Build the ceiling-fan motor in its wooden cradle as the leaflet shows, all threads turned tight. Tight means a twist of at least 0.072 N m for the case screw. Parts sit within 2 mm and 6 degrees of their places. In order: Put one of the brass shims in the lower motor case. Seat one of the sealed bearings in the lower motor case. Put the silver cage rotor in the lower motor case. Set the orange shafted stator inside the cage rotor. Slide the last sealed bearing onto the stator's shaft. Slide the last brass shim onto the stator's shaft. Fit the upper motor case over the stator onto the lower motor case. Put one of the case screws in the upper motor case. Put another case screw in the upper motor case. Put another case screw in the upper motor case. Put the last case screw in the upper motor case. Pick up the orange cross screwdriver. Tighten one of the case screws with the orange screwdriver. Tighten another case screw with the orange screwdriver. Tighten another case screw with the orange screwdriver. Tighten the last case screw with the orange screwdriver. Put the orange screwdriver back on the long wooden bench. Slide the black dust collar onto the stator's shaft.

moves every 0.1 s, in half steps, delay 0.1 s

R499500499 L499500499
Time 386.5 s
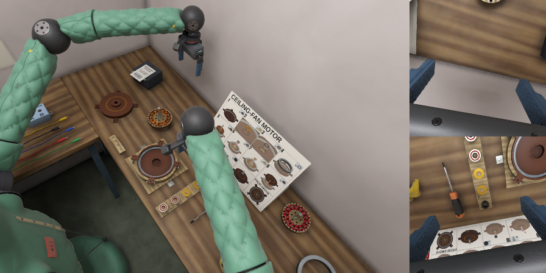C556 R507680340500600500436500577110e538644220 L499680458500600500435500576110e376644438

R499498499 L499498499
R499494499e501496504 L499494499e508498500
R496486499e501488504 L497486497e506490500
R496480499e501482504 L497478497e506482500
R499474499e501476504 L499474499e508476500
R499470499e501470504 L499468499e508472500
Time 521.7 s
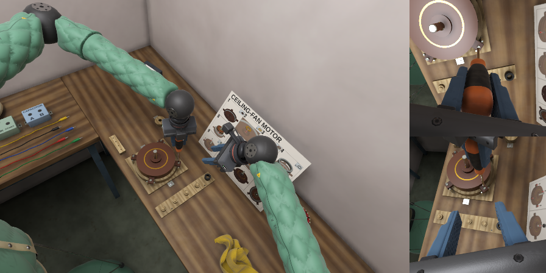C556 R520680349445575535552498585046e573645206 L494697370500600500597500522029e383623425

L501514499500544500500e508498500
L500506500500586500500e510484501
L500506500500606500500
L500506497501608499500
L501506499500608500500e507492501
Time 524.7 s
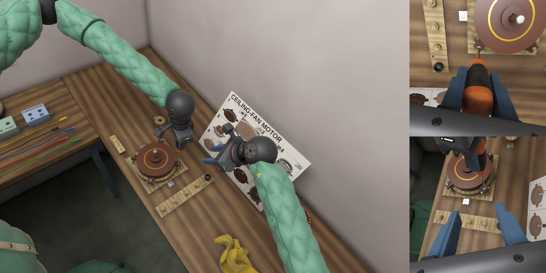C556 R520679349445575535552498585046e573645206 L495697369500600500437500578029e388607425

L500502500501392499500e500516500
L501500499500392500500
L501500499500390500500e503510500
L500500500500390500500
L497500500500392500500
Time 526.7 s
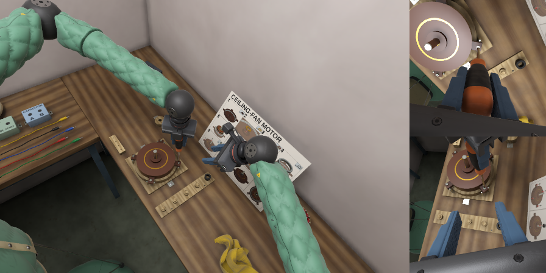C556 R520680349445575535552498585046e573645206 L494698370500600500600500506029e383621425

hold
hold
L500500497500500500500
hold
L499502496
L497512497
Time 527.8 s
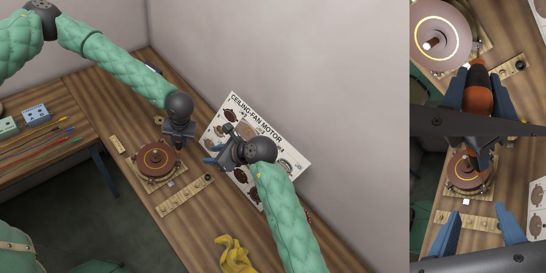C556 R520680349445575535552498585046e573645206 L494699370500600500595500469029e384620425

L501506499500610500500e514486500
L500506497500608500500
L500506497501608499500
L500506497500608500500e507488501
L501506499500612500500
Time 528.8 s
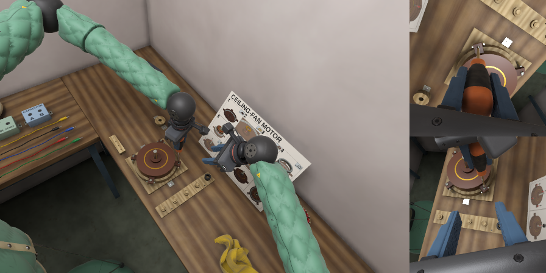C556 R520680349445575535552498585046e573645206 L495699370499600500421500439029e388612425

L499506496499612499500
L499506496499610499500e506490500
L499506496500612500500
L499506496500610500500
L499506496499608499500e507492499
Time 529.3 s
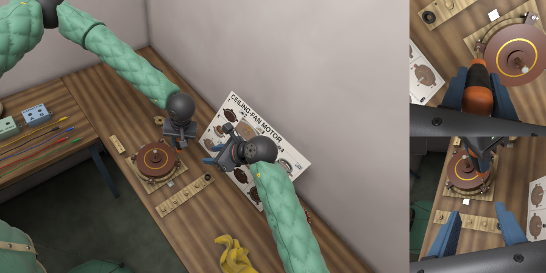C556 R520680349445575535552498585046e573645206 L495699369500600501403500526029e389609425

L497506497499608499500
L496506496499610499500
L497506497500610500500e506492500
L497506497500610500500
L497504497500590500500e510490499
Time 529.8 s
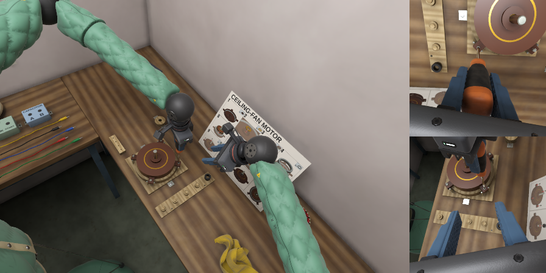C556 R520680349445575535552499585046e573645206 L495699369500600500472500596029e389606425

L497496497500534500500
L500488497500476500500
L500488497500430500500
L500496497500404500500e503508500
L500500497499392499500
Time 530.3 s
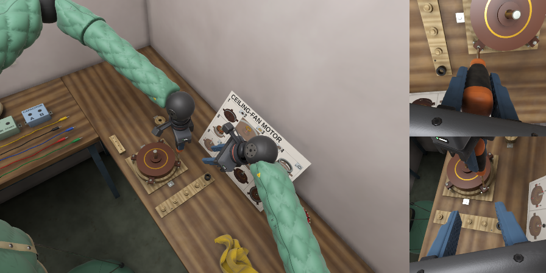C556 R520680349445575535552498585046e573645206 L495698369500600500447500584029e389605425

L501498499500390500500
L500500500500390500500e504512499
L500500500500390500500
L500500500500390500500
L500500500500390500500e500514500
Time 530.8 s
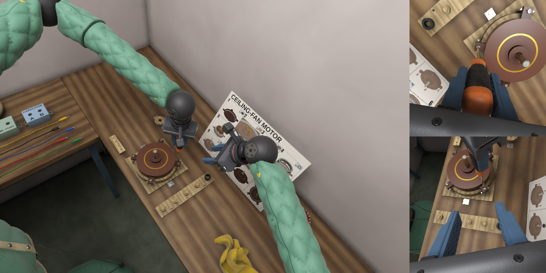C556 R520680349445575535552499585046e573645206 L495698369500600500400500497029e388609425

L499500499501392499500
L499500499501392499500e500508500
L497500500500390500500
L499498501500390500500
L499500499500392500500
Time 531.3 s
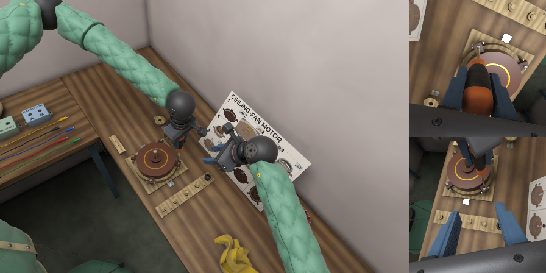C556 R520680349445575535552498585046e573645206 L495698370500600500451500413029e387612425

L499500499500392500500e500510500
L497500500500390500500
L497500497500392500500
L497500497500390500500e501512499
L497500497501390501500
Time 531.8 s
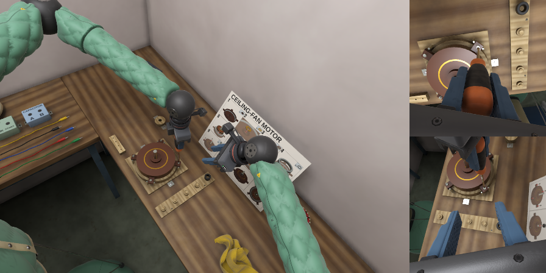C556 R520680349445575535552498585046e573645206 L495698370500600500548500413029e385615425

L497500497501390501500
L497500497500394500500
L497500497500390500500e497512500
L497500497500392500500
L499498496500404500500
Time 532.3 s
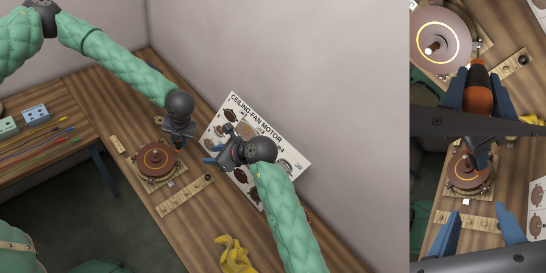C556 R520680349445575535552498585046e573645206 L494698370500600499600500506029e384619425

L499500496500442500500
hold
hold
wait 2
L500508500
L499516501500506500500
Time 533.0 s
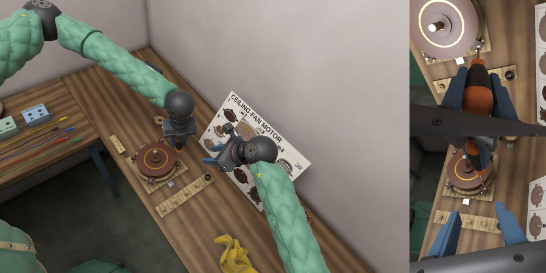C556 R520680349445575535552498585046e573645206 L494698369500600499598500522029e384621425

L500512500500544500500e508494500
L500504500501586499500e511486500
L500504500501602499500
L500504500501608499500
L500504500501606499500e511484500
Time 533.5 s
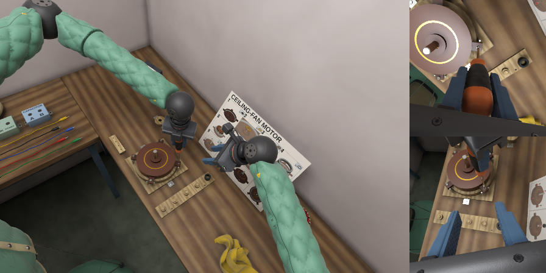C556 R520680349445575535552499585046e573645206 L495699370499600499592500461029e385618425

L500504500501608499500
L501504499501610499500
L500504497501610499500e513490499
L501504499501608499500
L500504497501606499500
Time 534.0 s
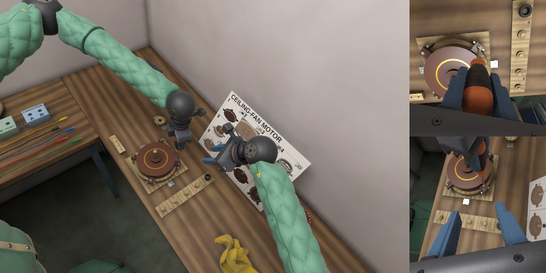C556 R520680349445575535552498585046e573645206 L495699370499600500516500401029e387614425

L500504497501608499500e508490500
L500504497501608499500
L500504497501610499500e508488500
L500504497500606500500
L500504497500606500500e508490500
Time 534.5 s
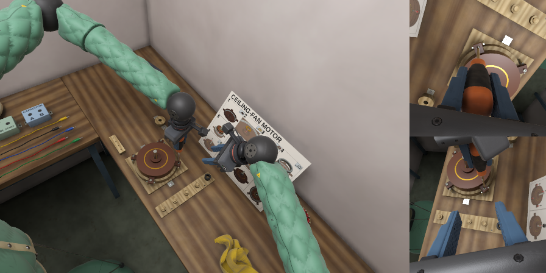C556 R520680349445575535552498585046e573645206 L495699370500600500425500434029e388611425

L499504499501608499500
L499504499501606499500e506490500
L499504499501606499500
L497504497501610499500e510486499
L497504497501608499500
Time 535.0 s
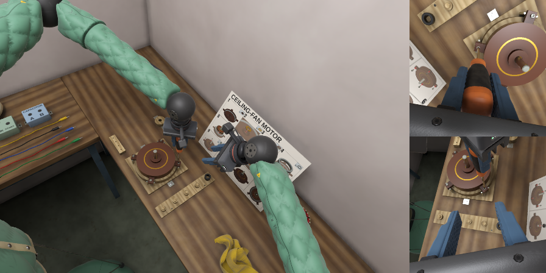C556 R520680349445575535552498585046e573645206 L495699369500600500404500529029e389607425

L499506499500608500500
L499506499500606500500
L497506497501608499500e510490499
L497504497501604499500
L499498499
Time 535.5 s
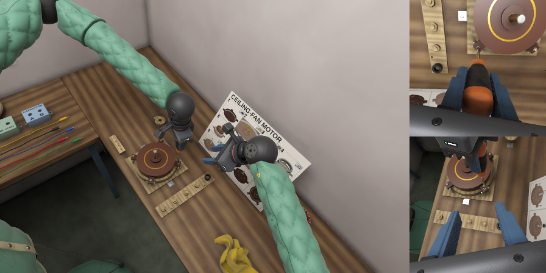C556 R520680349445575535552498585046e573645206 L495700369500600500473500596029e390604425

L499488499500498500500
L499486499501448499500
L500492497501414499500e503504500
L500498497500400500500e503506500
L500500497500394500500
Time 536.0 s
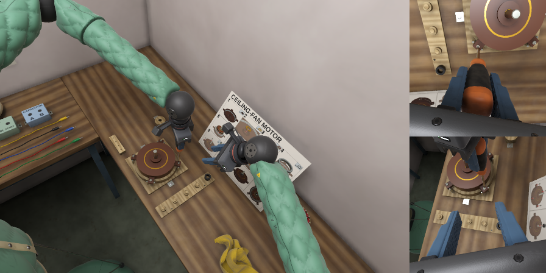C556 R520680349445575535552498585046e573645206 L495698369500600500445500584029e389604425

L499500499500396500500e504512499
L500500500500394500500
L500500500500394500500
L499500499500394500500e504512499
L500498500501396499500
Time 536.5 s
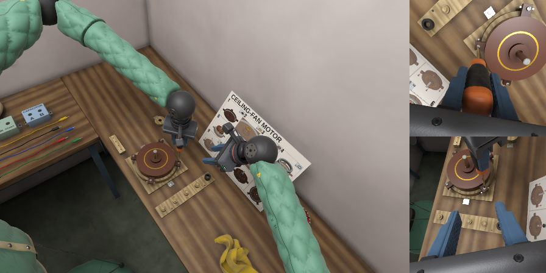C556 R520680349445575535552499585046e573645206 L495698370500600500400500501029e388607425

L500498500501394499500
L499500499500392500500e500514500
L499502499500392500500
L499500499500394500500e500510500
L497500500500396500500
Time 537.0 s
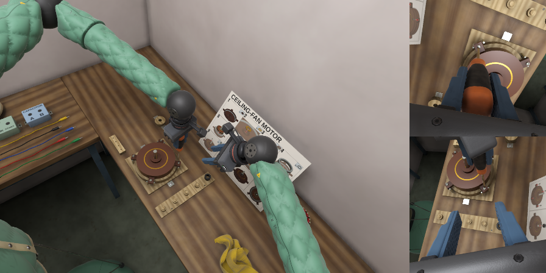C556 R520680349445575535552498585046e573645206 L495698370499600500445500417029e387611425

L497500500501394499500
L497502497501398499500e501514499
L499498499500430500500
L499498499500472500500
L499500499500494500500
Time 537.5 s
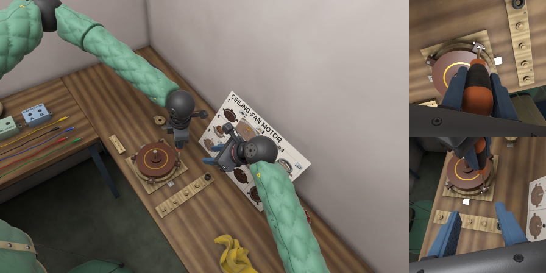C556 R520680349445575535552498585046e573645206 L495698370500600500521500402029e386613425

hold
L500500497
L499508496
L497516494500504500500
L497514494500538500500
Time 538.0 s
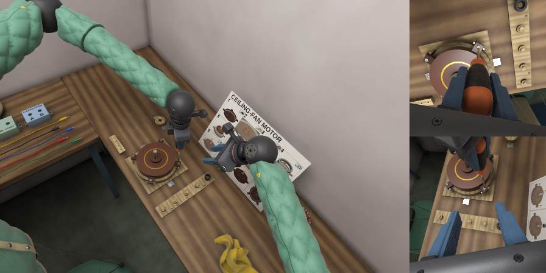C556 R520680349445575535552498585046e573645206 L495699370500600500521500402029e386614425

L500506497500582500500e513492499
L500506497500606500500
L500506497500610500500
L500506497500612500500e508490500
L499506496500614500500
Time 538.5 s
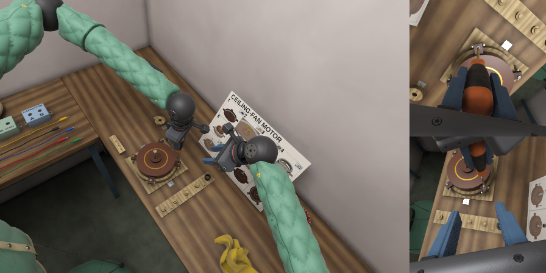C556 R520680349445575535552499585046e573645206 L495700370499600500436500423029e388611425

L499506496499614499500e510488499
L499506496499612499500
L499506496499614499500
L499506496500612500500e510492499
L499506496499614499500
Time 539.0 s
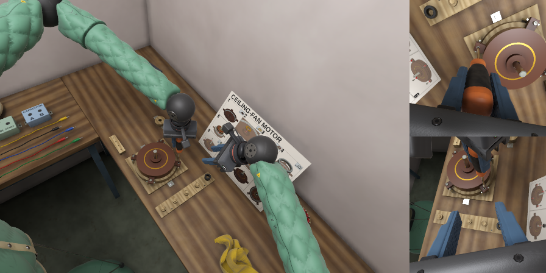C556 R520680349445575535552498585046e573645206 L495700369500600501402500518029e390607425

L497506497499614499500
L497506497499612499500e506488500
L497506497500616500500
L499506496500610500500
L497506497500608500500
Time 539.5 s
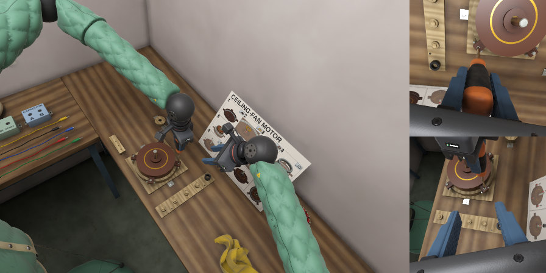C556 R520680349445575535552498585046e573645206 L495700369500600500466500594029e390604425

L497506497499578499500e503494500
L499500499500474500500
hold
hold
hold
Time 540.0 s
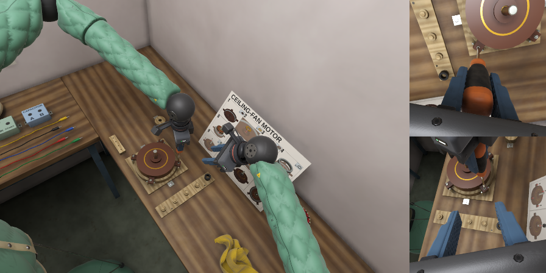C556 R520680349445575535552499585046e573645206 L495700369500600500474500597029e390603425

hold
L499500499500506500500
L499500499500512500500
L500494497500510500500
L500488497
L499486499
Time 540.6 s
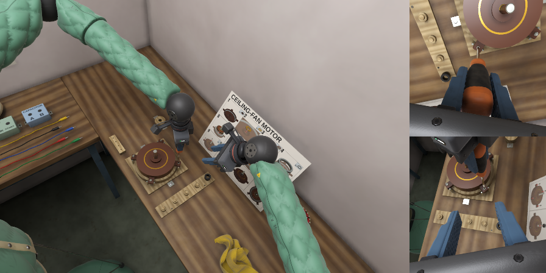C556 R520680349445575535552499585046e573645206 L495699369500600500480500598029e390603425

L497484497
L497470497500496500500
L493456499500488500500
L484454501501466499500
L473460501501442499500e472482503
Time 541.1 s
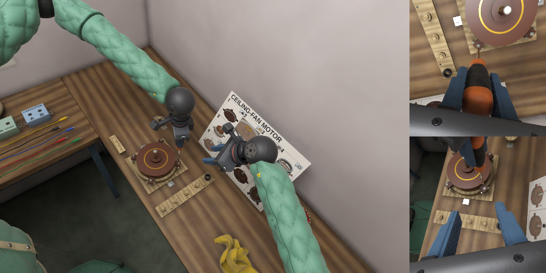C556 R520680349445575535552499585046e573645206 L494691369500600500473500596029e386600426

L462470501500418500500e466486503
L456474504500402500500
L452478503500396500500
L450478504500394500500e449500503
L452478503500392500500e450498501
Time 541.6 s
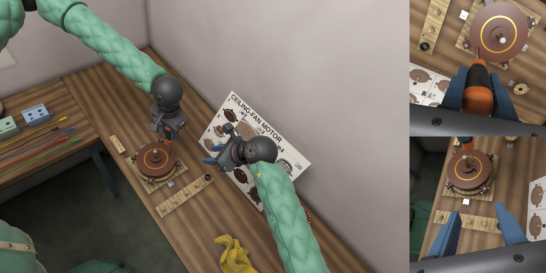C556 R520680349445575535552498585046e573645206 L483683370500600501410500544029e373598427

L452480503500392500500e452498500
L452484503500390500500e449504500
L452492503500394500500e453504498
L452502503500394500500e451510498
L452504503500392500500e449512497
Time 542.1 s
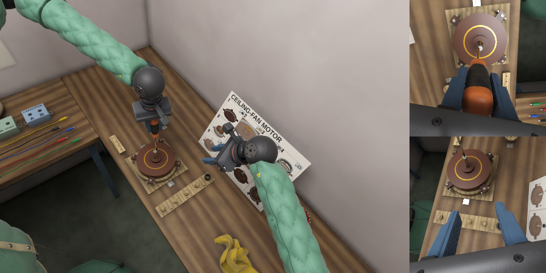C556 R520680349445575535552499585046e573645206 L470679372500600500415500447029e359598426

L452512503500390500500e453514496
L452518503500392500500e455514494
L452522503500394500500e452512494
L450524501500392500500e451516493
L453520504500392500500e449518491
